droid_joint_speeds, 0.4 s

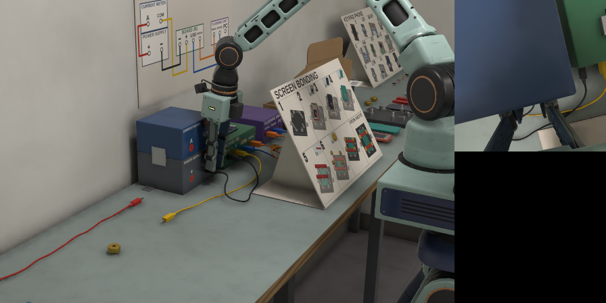R joints 33 45 40 101 -44 41 31, 573 -29 62, 14 0 -99, -1 -100 0, 25. Torso joints 394. Base. Camera -245 1341 659, 47 -82 -34, -87 -50 0

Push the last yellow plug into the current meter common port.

[-0.25, -0.20, 0.10, 0.10, 0.09, 0.10, 0.30, 0.82, -0.005, 0.000, 0.000, 0.000]
